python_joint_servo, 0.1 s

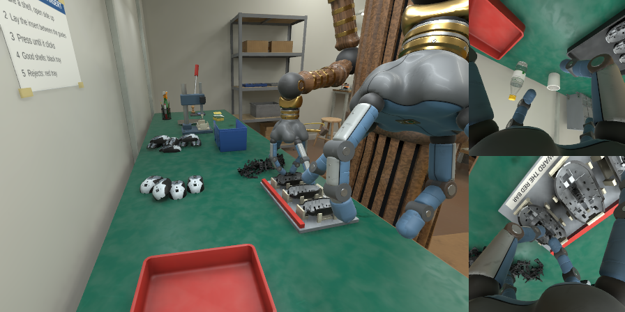R joints -4 -25 -24 108 -6 -83 25, 287 -27 74, 0 6 -100, 100 3 0, 15, tips 0 -17 179, 139 0 163, 0 18 179, -139 0 164. L joints 10 -20 17 126 3 -80 -25, 440 473 247, 38 24 -89, -92 6 -38, 72, tips 0 46 179, 146 0 158, 0 -46 179, -146 0 158. Torso joints 628. Camera 651 644 401, -23 -91 -35, -97 25 -1
right.servo_j([-0.069, -0.433, -0.415, 1.879, -0.112, -1.455, 0.434])
right.gripper.move(0.015)
right.move_thumb(0.000, -0.017, 0.179)
right.move_index(0.139, 0.000, 0.163)
right.move_middle(0.000, 0.018, 0.179)
right.move_ring(-0.139, 0.000, 0.164)
left.servo_j([0.171, -0.354, 0.304, 2.200, 0.051, -1.394, -0.442])
left.gripper.move(0.072)
left.move_thumb(0.000, 0.046, 0.179)
left.move_index(0.146, 0.000, 0.158)
left.move_middle(0.000, -0.046, 0.179)
left.move_ring(-0.146, 0.000, 0.158)
torso.move(0.628)

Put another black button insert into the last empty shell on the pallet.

right.servo_j([-0.069, -0.433, -0.413, 1.874, -0.112, -1.448, 0.432])
right.gripper.move(0.012)
right.move_thumb(0.000, -0.017, 0.178)
right.move_index(0.140, 0.000, 0.162)
right.move_middle(0.000, 0.015, 0.178)
right.move_ring(-0.141, 0.000, 0.161)
left.move_thumb(0.000, 0.045, 0.179)
left.move_index(0.145, 0.000, 0.158)
left.move_middle(0.000, -0.046, 0.178)
